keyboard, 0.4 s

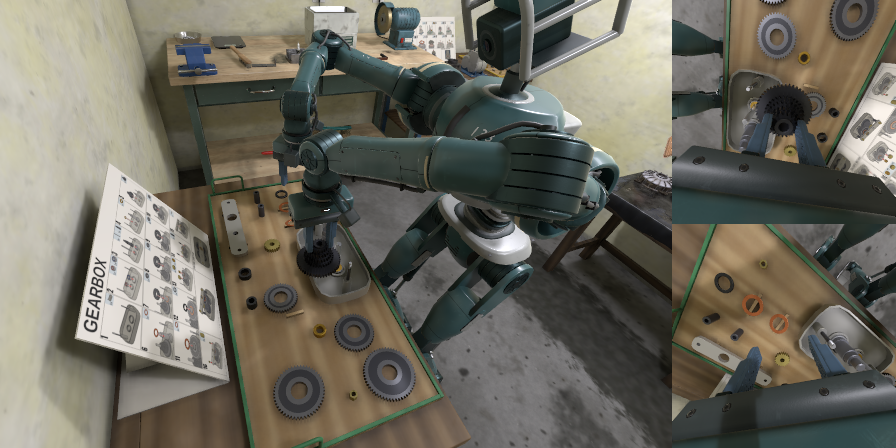R -66 516 708, 0 100 -1, 95 0 -32, 66. L -2 485 467, 0 100 0, -93 0 -36, 33. Base. Camera 676, 4 68 73, 100 -7 0

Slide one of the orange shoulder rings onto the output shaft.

R> a34 f52 w56 k1 e13 L> d38 f1 w54 x32
